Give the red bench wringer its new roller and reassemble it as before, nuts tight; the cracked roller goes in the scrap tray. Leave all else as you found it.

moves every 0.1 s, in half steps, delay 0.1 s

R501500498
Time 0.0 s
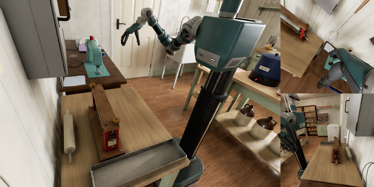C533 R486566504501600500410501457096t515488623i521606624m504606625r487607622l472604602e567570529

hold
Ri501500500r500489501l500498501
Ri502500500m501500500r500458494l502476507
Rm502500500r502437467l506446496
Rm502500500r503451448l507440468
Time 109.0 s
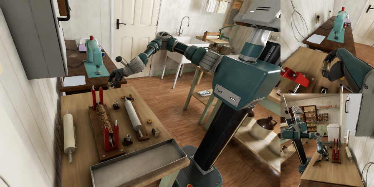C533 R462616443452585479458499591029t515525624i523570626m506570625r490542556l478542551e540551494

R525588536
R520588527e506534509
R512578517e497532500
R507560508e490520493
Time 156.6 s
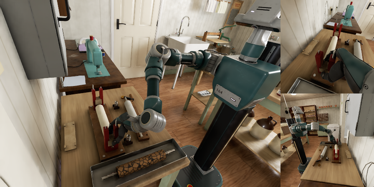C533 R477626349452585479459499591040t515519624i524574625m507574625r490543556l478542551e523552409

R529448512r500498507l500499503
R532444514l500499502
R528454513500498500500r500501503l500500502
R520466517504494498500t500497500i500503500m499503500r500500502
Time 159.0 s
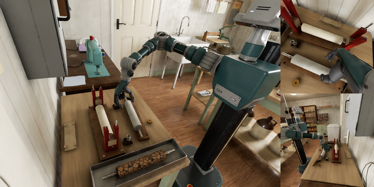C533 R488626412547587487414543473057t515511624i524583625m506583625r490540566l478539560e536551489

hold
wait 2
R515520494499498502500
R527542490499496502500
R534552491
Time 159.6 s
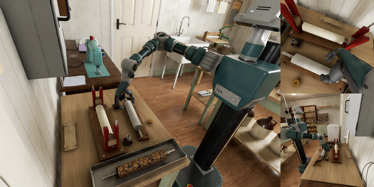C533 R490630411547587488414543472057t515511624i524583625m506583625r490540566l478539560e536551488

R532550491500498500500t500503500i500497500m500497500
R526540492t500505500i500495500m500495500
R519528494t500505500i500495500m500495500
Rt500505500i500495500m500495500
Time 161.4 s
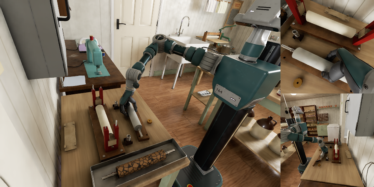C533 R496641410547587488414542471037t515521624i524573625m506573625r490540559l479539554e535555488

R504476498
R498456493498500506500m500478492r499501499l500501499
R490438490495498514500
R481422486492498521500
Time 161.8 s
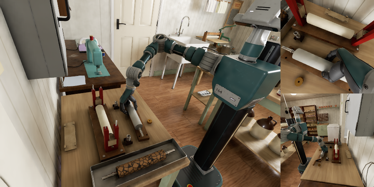C533 R496637409546588488414541471037t515522624i524574625m506573625r490541557l479540552e536554489

R470408477486496532500r500502499l500501499
R460404470482494541500
R456410469480494547500e517494518
R452414467477496550500e513494512
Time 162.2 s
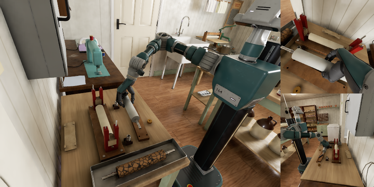C533 R488620405525595480408517465037t514521624i524573625m507573625r490543556l478542551e540552493

R449420464476496552500e506498505
R446428459479494552500
R440436457481496548500t506540484
R440452457484496541500
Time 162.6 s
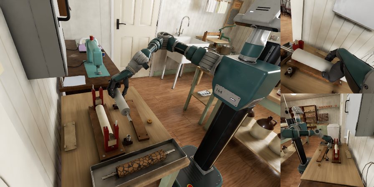C533 R475603396489593465411476462037t514521624i524573625m507573625r490543556l478542551e541552495

R446472459487498530500
R458494469492498521500
R476516482495500514500
R492528494497500508500
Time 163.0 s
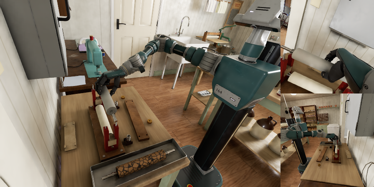C533 R461597387469585457421452463037t515520624i524572625m507572625r490543556l478542551e536555489

R501532498
R503522500
R504508498
R504498498e499510502
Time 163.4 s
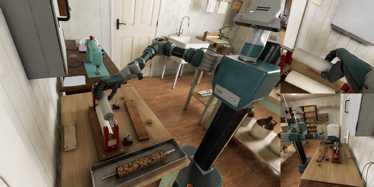C533 R460604387466583456422449463037t515520624i524572625m507572625r490543556l478542551e535560488

hold
hold
hold
hold
Rt506542483i498479494
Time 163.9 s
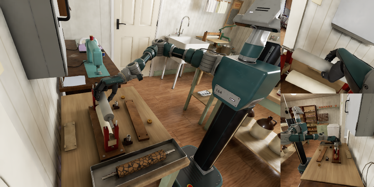C533 R460605386466583456422449463037t515520624i524572625m507572625r490543556l478542551e535562488

hold
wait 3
R506494499
hold
hold
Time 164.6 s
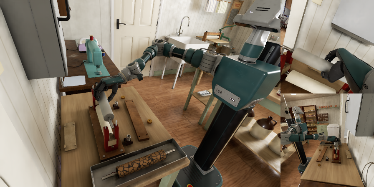C533 R460605386466583456422449463037t516520624i525572625m507572625r490543556l478542551e535562488

hold
R502514501498500499500
R502534501497498498500e501534498
R503552500e502558497
R504558498e506576495
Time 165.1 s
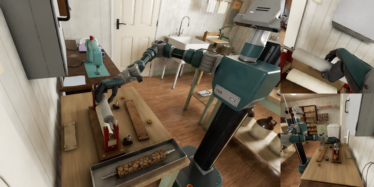C533 R460609386467583455422450463037t516520624i525572625m507572625r490543556l478542551e535565488

R504556498e511578496
R503544500e514570495
R502526501e511548496
R504512501e508528499
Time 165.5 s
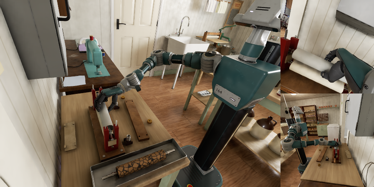C533 R460622386468584455422450462037t516520624i525572625m507572625r490543556l478542551e537581487

R503504500e504514498
Re501506498
hold
hold
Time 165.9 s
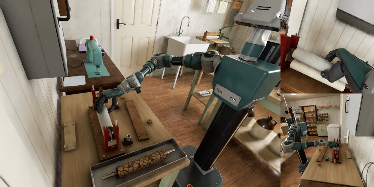C533 R460624386468583455422450463037t517520624i525573625m507572625r490543556l478542551e538585487

R504504498t503536487i497481495m498483493
R504508495t501516497i499492499m499493498
R505508494t500499500i501500500m501500500
Ri501501500m501500500e504514498
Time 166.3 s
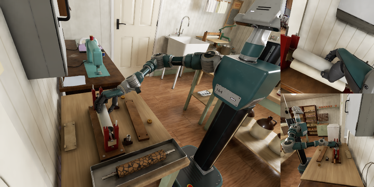C533 R460624386468583455422450463037t517520624i524573625m506572625r490543556l478542551e538585487

Rt500498500i500501500m501501500
Rt500498500i500501500m500501500
Rt500495500i500503500m500503500e503508500
R506500499t499493500i499507499m500507499r500499502l500500503
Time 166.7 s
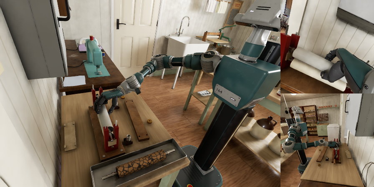C533 R460625385468583455422450463043t517518624i525576626m507575626r490543556l478542551e538587486

R504498501t499495500i499507499m499507499r500498506l501498505
R503496502t499498500i499503500m499503500r500499505l501497504
Ri500498500m500499500r500497504l501498504e503508500
Rt499501500i500497500m500498500r500498503l500499504
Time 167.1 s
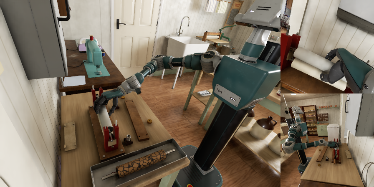C533 R461625386468583455422450462056t516512624i524583625m506582625r490541561l478540555e539587486

Rr500499503l500500503
hold
hold
Rr500501501
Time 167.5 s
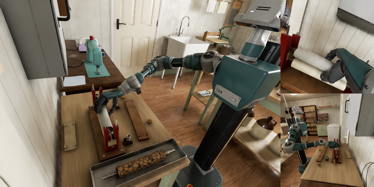C533 R461625386468583455422450462052t515513624i524581625m506581625r490539565l478539559e539589486

R506488505
R514470515r500501501
R519460522r500500501
R518462523500502500500
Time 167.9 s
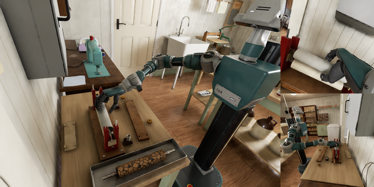C533 R462621388468583455422450463052t515513624i524581625m506580625r490540566l478539559e540587488

R517470528498512493500t500505500i500495500m500495500
R523480540498526483500
R526494552496542475500t500505500i500495500m500495500
R527504560494556471500t500504500m500498500
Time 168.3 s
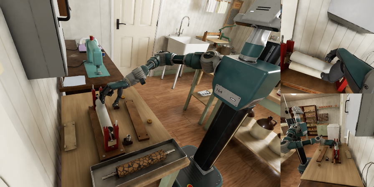C533 R466616394468585457416454472045t515516624i524577625m506577625r490540566l478539559e543582494

R524512561494566468500t501516497i499493499m500493498r500501498l501500498
R521514558496568469500t500502500i499499500m500499500r500501500l501500500
R519516554497568470500t499496501m500501501r500500501l500500501e486506485
R520516553496570472500m500503501e481510476
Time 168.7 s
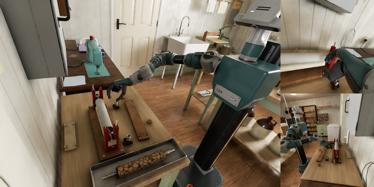C533 R471618410470590469405476522032t516525624i523572625m506572624r490541565l479539559e545582495

R519518552496572475500e480516473
R518522553497572478500t500499500i501501500
R518528556498570479500
R520536557499568482500e487512480
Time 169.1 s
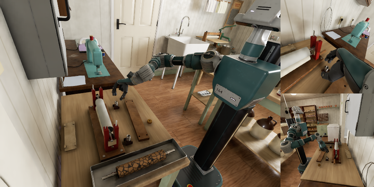C533 R475622422472594481428493569040t515519625i524574625m506574625r490540566l478539560e541585490

R515538546500556487500e486498485
R507534530500538490500e489490492
R504524515499522494500e492492494
hold
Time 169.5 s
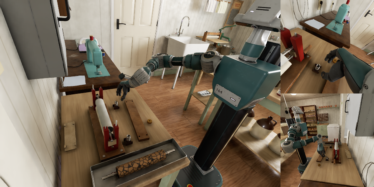C533 R478629431475596489455498589040t515520625i524574625m506574625r490540566l478539560e538585487

hold
hold
hold
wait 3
R492520494
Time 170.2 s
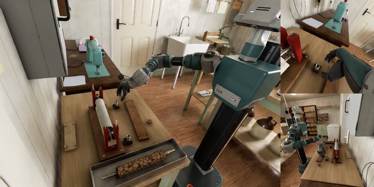C533 R478630432475596490458499591040t515520625i524574625m506574625r490540566l478539560e538585487

R481544488
R478556486
R481556488502498501500
R489544492
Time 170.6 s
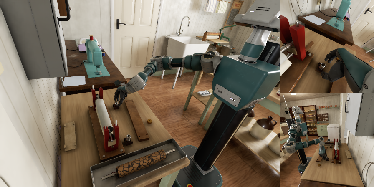C533 R474640430475596490458499591040t515519625i524574625m506574625r490540566l478539560e537588484

R495530496500500500500t500504500i500498500m500498500
R498514499t500506500i500496500m500495500
Ri500496500
Rt500505500i500496500m500495500
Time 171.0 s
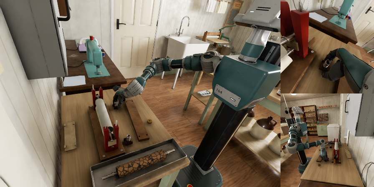C533 R472646429476596490458498591033t515523625i524572625m506571625r490540566l478539560e537591481

Rt500501500i500501500m500499500
Rt501511497i499497499m500496498r500500498l501500499
Rt502520494i499492498m500492497r500500497l501500497
Rt502526491i498488497m499487495r500500497
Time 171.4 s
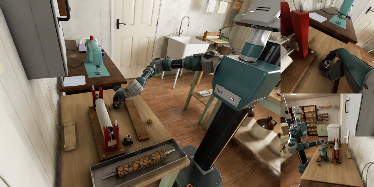C533 R472646429475596490458498591031t515525624i524571625m506571625r490540565l479539559e537591481

Rt502524492i499487497r500500497l501500497
Rr500500497
Ri499487497r500500497l500500498
R503494500r500500497l500500498
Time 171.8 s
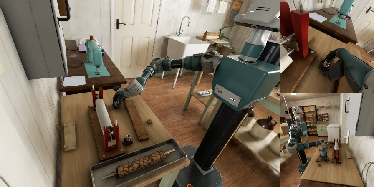C533 R472646429475596490458498591029t515526624i524571625m506571625r490540562l479539555e537591481

R503480500
R498460499t501524492r500501497l500501498
R491434498499500502500
R486416495497500500500e487464500
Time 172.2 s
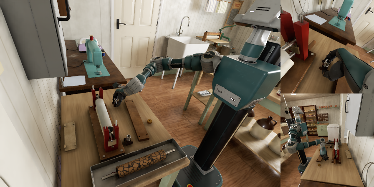C533 R472640429475596490458498591029t515526624i524571625m506571625r490541558l479540553e536590482

R480402490494502498500r499501498l500501499e481454496
R474396488492500497500e478454489
R470396487494500495500e476448485
R466396485494500495500r500502499l500501499e474448475
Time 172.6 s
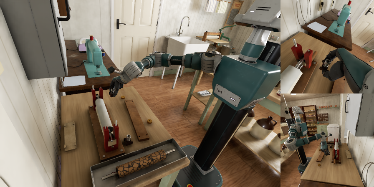C533 R466619427477596486458504591029t515526624i524571625m506571625r490542556l478541552e533581481

R462398481492500497500e474450471
R457404480494502498500e475448466
R451418478494502498500
R448438476496500499500
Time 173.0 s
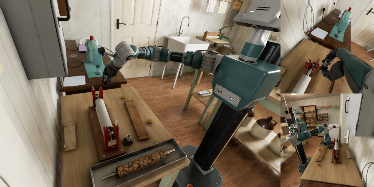C533 R458600423479596481459509591029t515526624i524571625m506571625r490543556l478542551e527569474

R454470478497500500500
R463500482497500500500
R480530490
R492548497
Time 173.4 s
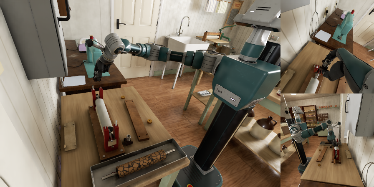C533 R447593419481596478460513591029t515526624i524571625m506571625r490543556l478542551e522565465

R498548499
R501538498
R504520498
hold
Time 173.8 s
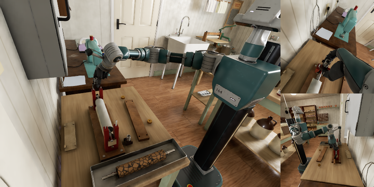C533 R446603418480596478459512591029t515526624i524571625m506571625r490543556l478542551e523569465

R503498500
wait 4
R504500498
R505506496
R505508496
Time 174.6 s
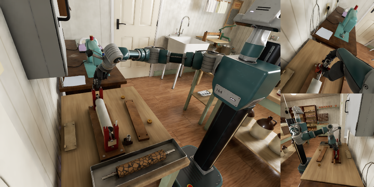C533 R446604418480596478459512591029t515526624i524571625m506571625r490543556l478542551e523569465

R503506500
R503504500
R504502495
R505502494503500502500
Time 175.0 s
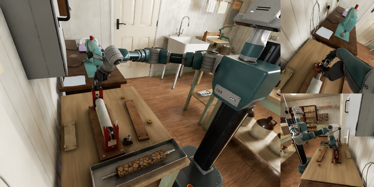C533 R446605418480596478459512591029t515526624i524571625m506571625r490543556l478542551e523570465

R505504494511500506500
R505506494515500506500
R505506494517500508500
R504506495512500507500
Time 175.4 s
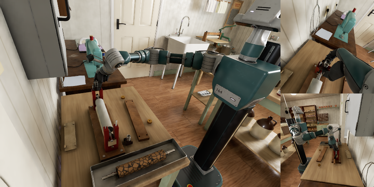C533 R447606417477596485459505591029t515526624i524571625m506571625r490543556l478542551e522570464

hold
hold
R503516500
R503534500
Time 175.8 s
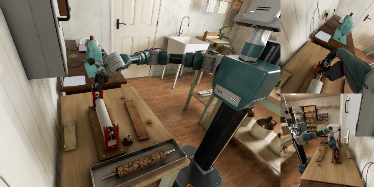C533 R447607417475596490459499591029t514526624i524571625m506571625r490543556l478542551e522571463

R503542500
R503538500
R501528498
R501518498
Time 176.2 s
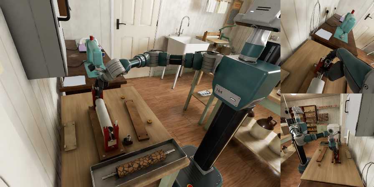C533 R447616417474596490459499591029t514526624i524570625m506571625r490543556l478542551e523574463

hold
hold
R500502500t502518495i499490498m500490497
Rt501506499i500497499m500497499
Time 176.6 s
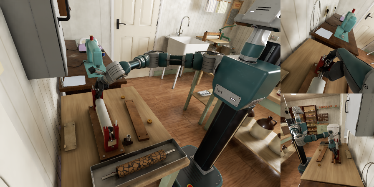C533 R447618417474596490459498591029t514526624i524570625m506570625r490543556l478542551e523575463

R500500500t500499500i500501500m500501500
Ri500502500m500502500
Rt500500499i500503500m500502500
Rt500499500i500503500m500503500
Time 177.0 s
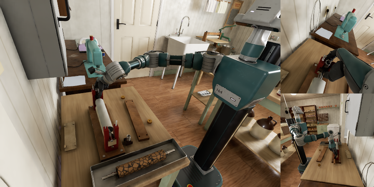C533 R447618417474596490459498591033t514523624i524571625m506571625r490543556l478542551e523575463

R503496502i500502500m500503500
R504490501t501499500i500499500m500503501
R509474502
R515456504m500499500
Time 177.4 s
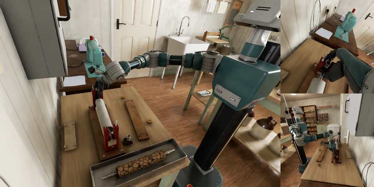C533 R447618418475596490459498591037t514522624i524574625m506574625r490543556l478542551e523574463

R518444506
R521440506t500498500i500501500m500499500r500499502l500499501
R524446501r500498506l501498505e500468510
R531458488t500498500i500502500r500498504l500498504e500462507
